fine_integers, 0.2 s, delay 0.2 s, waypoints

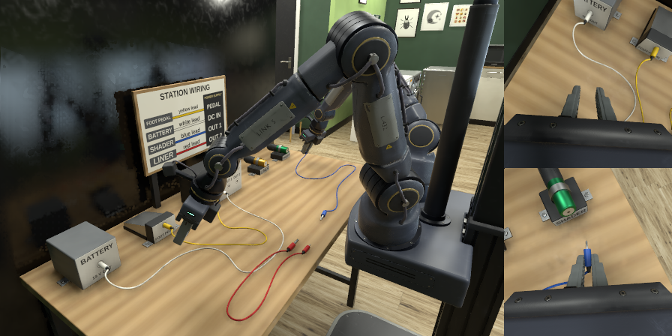R 546 -374 886, 43 -16 -89, -34 -94 0, 10. L 427 510 975, 43 20 -88, 42 -91 0, 24. Base. Camera -54 914 1398, 53 -75 -39, -82 -57 -1
54583,-37416,88647,29273,-5176,7048,1027,42698,51019,97539,-28794,-6306,-7332,2428,0,0,0

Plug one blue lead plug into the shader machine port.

56415,-37958,88266,30508,-401,7407,0,42700,50976,97562,-28856,-6106,-7406,2428,-20,1,-5
